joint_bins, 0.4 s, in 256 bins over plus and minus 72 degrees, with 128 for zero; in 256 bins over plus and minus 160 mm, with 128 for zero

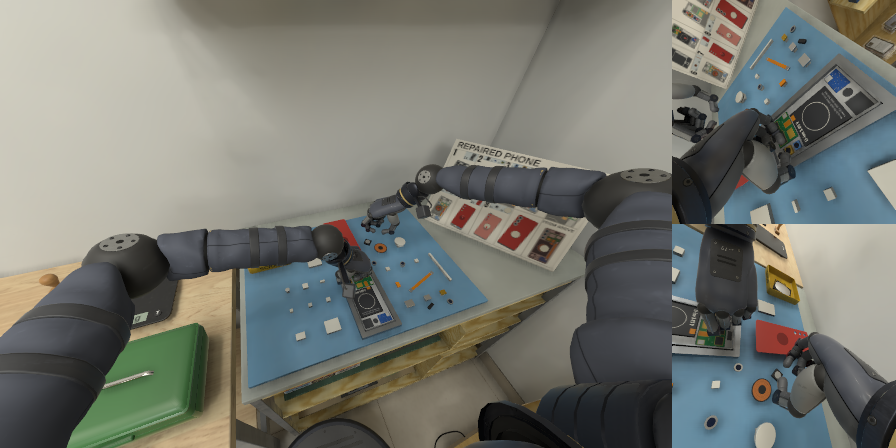R joints 100 55 -118 86 128 -43 -54, 572 -265 968, 0 0 -100, 43 90 0, 7, tips 17 31 106, 18 63 108, 6 43 74, -10 40 66, -21 39 60. L joints 82 3 -102 88 69 -50 6, 466 -146 912, 16 18 -97, -13 98 16, 6, tips 18 -32 106, 18 -61 108, 7 -44 73, -10 -42 63, -22 -41 56. Torso joints 741. Base. Camera 131 -20 1458, 71 -18 -68, -24 -97 0

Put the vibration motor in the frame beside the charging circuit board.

128 128 128 128 128 128 128 18 128 128 128 128 128 128 128 128 128 128 128 128 128 128 128 131 129 132 127 133 125 124 16 128 128 128 128 128 128 128 128 128 128 128 129 128 128 129 128 128 128 128
